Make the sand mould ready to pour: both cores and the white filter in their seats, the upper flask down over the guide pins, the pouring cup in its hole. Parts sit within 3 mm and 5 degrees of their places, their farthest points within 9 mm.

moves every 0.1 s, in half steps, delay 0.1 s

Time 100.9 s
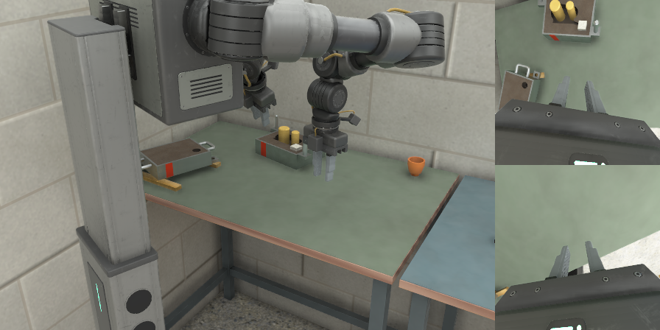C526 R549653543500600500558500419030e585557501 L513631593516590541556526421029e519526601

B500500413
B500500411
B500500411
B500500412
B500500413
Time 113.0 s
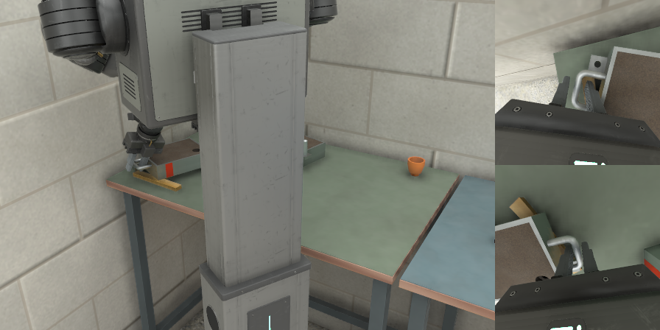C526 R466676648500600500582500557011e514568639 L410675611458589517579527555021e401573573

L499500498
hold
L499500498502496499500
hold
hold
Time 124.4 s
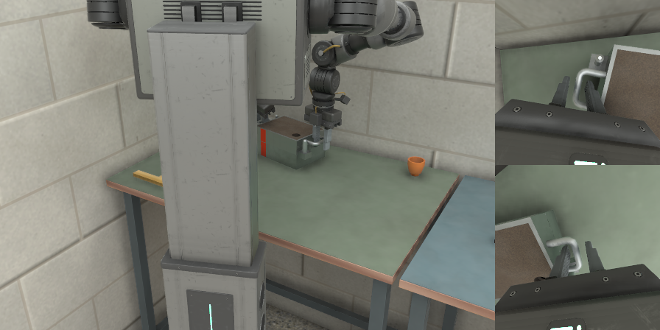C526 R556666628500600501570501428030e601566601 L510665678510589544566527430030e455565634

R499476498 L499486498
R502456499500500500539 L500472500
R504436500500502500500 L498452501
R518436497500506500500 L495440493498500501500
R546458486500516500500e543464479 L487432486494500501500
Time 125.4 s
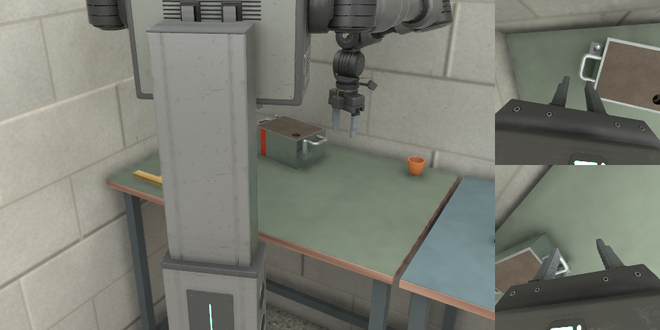C526 R578653623500600501548501413069e622556587 L503643670504599514567508426030e452546638

R616500472499538498500 L494486485
R614500472500538500500
R612500471500538500500 L497500499498500501500
R612510471500538500500e537496440
R604532474498534501500e526504454
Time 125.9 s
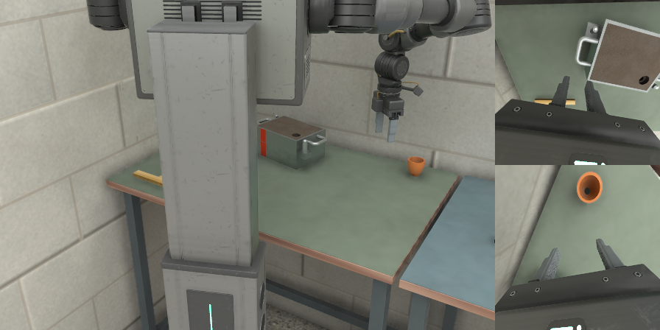C526 R607653616500600500517500401069e636555569 L502641667501600500568499427030e454546637

R594550477497530499500 L500500500
R569552483499524498500
R545540489501516497500
R522522495502508499500
hold
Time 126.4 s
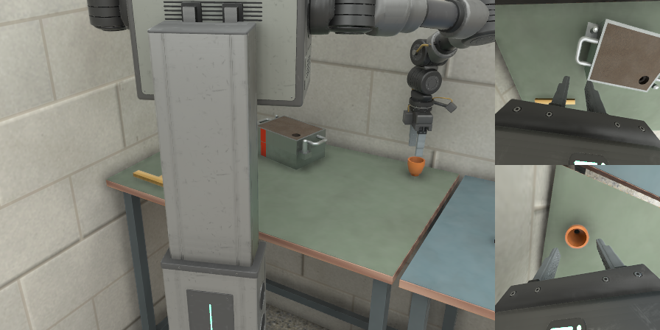C526 R626664611500600499496499400069e638559563 L502641667501600500568499427030e454546637

hold
hold
R500516500
R500534500
R500548500
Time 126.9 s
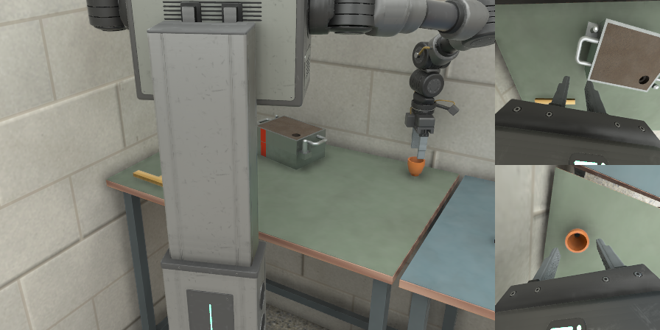C526 R626666611500600500495500400069e637561564 L502641667501600500568499427030e454546637

R499550503
R500536500
R500518500
hold
hold
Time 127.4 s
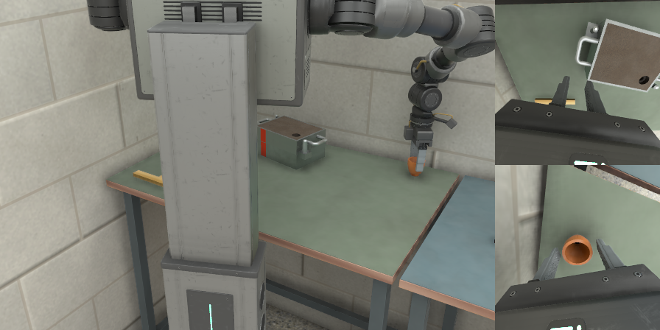C526 R626675612500600500495500400069e635566566 L502641667501600500568499427030e454546637

hold
R500500500500500500478
hold
hold
hold
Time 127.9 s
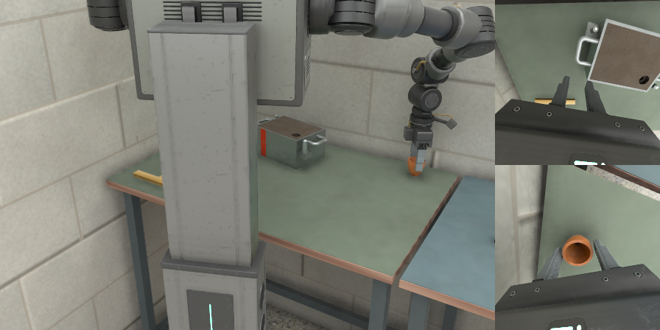C526 R626675611500600500496500400050e635566566 L502641667501600500568499427030e454546637

hold
hold
R499498498500500500496
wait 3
R481492506
R457482512
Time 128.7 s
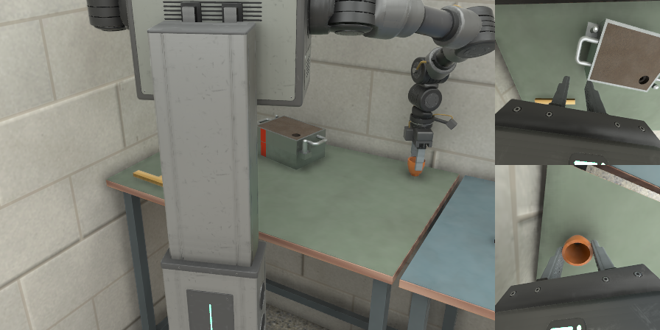C526 R625675611500600500495500400050e635565566 L502641667501600500568499427030e454546637

R426468521
R404458524e482484538
R393452529
R389452531
R391454530
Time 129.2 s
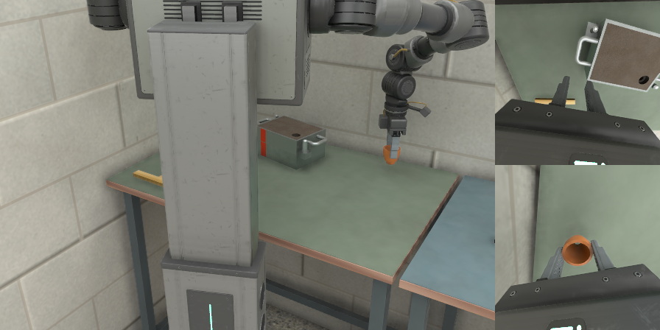C526 R603665618500600500495500400050e630562575 L502641667501600500568499427030e454546637

R390454528
R391454530
R391454530e444484568
R388452529e437478571
R388452529e428464575
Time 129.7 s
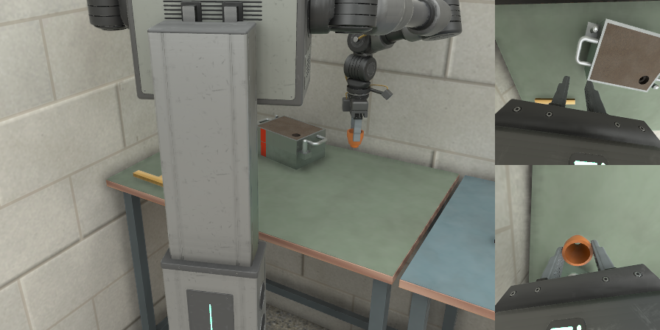C526 R575654625500600500495500400050e618559590 L502641667501600500568499427030e454546637

R389452531e421458574
R391454530e412450573
R390462528e411460562
R390476528
R402502525
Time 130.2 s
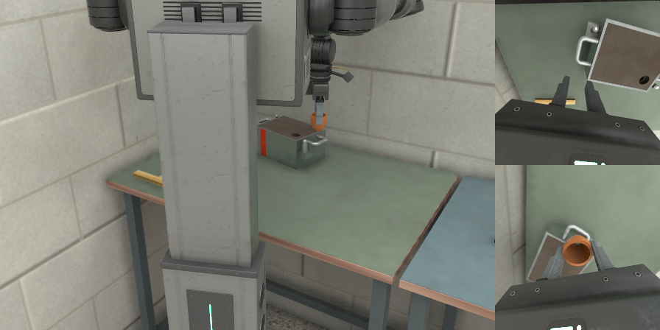C526 R547644632500600500495500400050e596550607 L502640667501600500568499427030e454546637

R422526521
R453532512
R481524506
R498512501
hold
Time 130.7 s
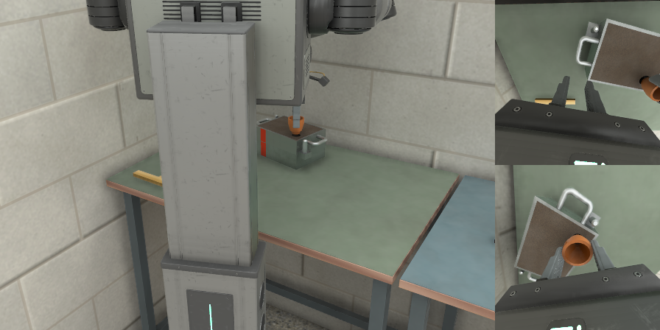C526 R536649635500600500496500400050e585555611 L502641667501600500568499427030e454546637

hold
hold
hold
R500502500
hold
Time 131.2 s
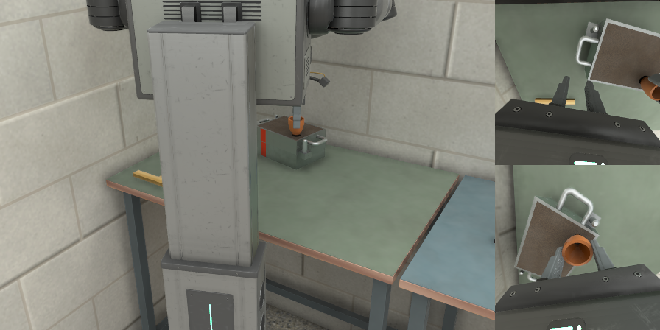C526 R536649635500600500495500400050e585555611 L502641667501600500568499427030e454546637

R499508498
R499512498
R499518498
R500518500
R500512500
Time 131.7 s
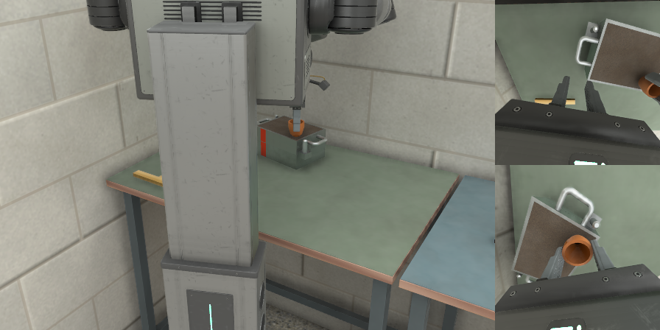C526 R536653635500600500495500400050e585557611 L502641667501600500568499427030e454546637

hold
hold
R499500498500500500511
hold
hold
R500500500
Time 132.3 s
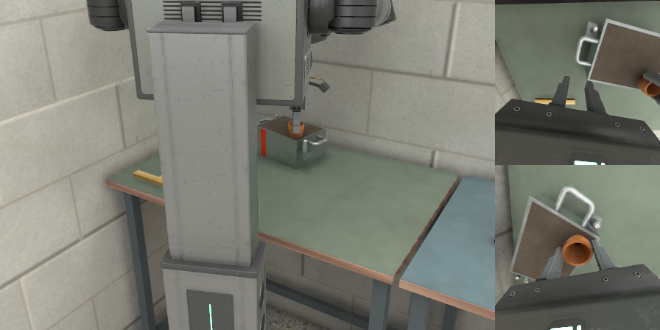C526 R536653635500600500496500400061e585558611 L502641667501600500568499427030e454546637

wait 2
R500484500
R500464500
R500430500e505438507
R500406500e502410510
R500400500e502404504 Le500498500
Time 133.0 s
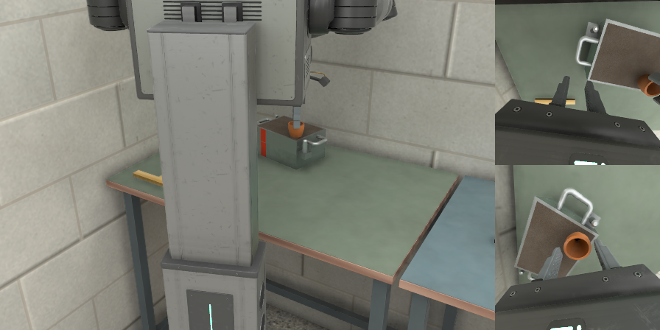C526 R536644635500600500496500400061e586547612 L502641667501600500568499427030e454546637

R499414498e502414499
R499444498e499440498
R500472500
R500492500
hold
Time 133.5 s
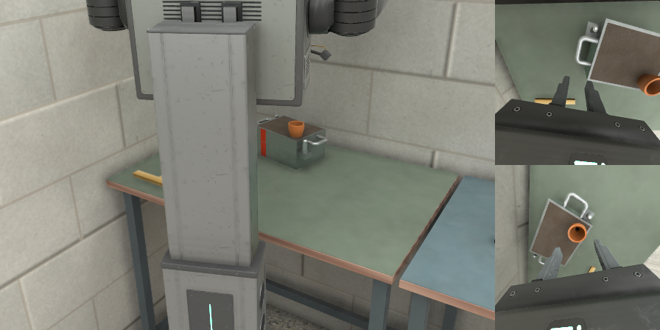C526 R536629635500600500495500400061e586534611 L502641667501600500568499427030e454546637

hold
hold
hold
hold
hold
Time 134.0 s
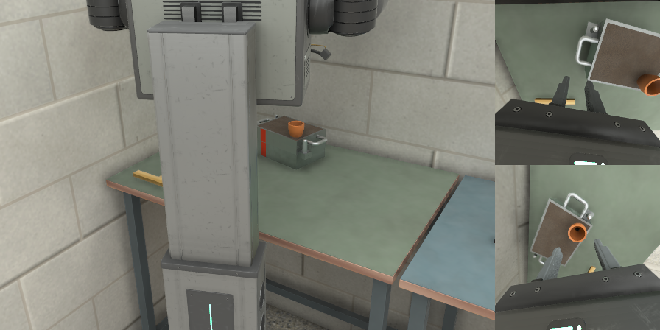C526 R536629635500600500496500400061e586534611 L502641667501600500568499427030e454546637

hold
hold
hold
hold
hold
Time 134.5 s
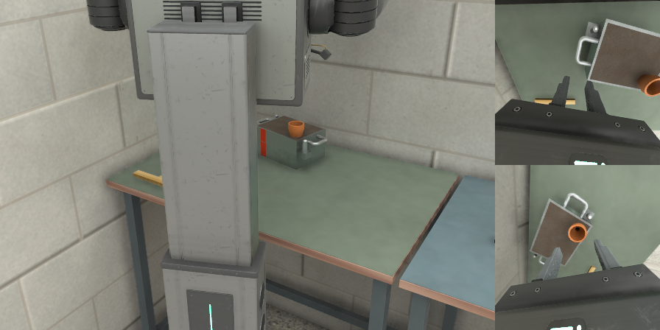C526 R536629635500600500496500400061e586534611 L502641667501600500568499427030e454546637

hold
hold
hold
hold
hold
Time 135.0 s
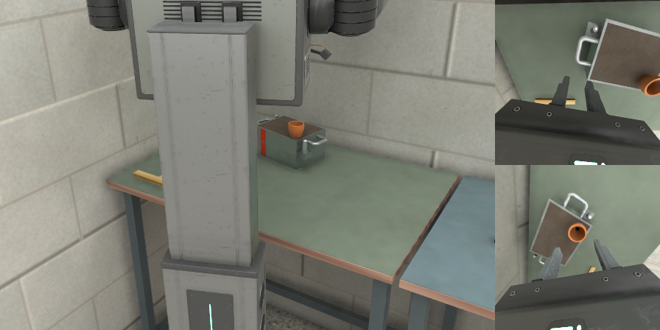C526 R536629635500600500496500400061e586534611 L502641667501600500568499427030e454546637

done
